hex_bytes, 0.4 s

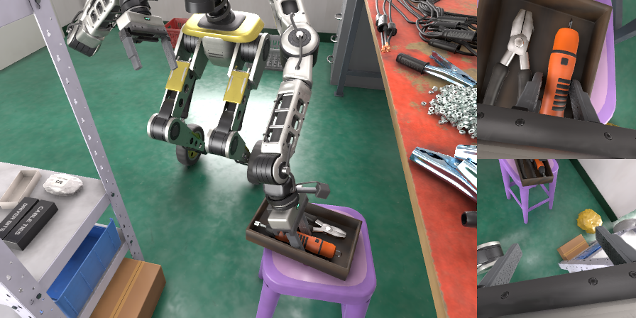R -208 335 755, 33 74 -59, -54 -36 -76, 110. L 145 623 434, 39 90 -19, -43 -1 -90, 41. Camera 1077, 0 65 76, 100 1 0

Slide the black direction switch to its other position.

80080080080080080000082B7F47A2800800800A46
